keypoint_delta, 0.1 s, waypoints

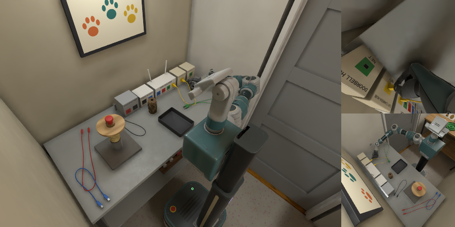R 148 915 1221, -94 0 34, -1 100 -5, 0, tips 15 44 124, 17 53 126, 6 45 63, -10 43 57, -22 41 52. Base. Camera 961, 2 73 69, 100 -2 0

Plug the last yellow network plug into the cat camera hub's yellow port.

R489496506500495497500504497t503521490i504477489m500500500r500500500l500500500 B500500500
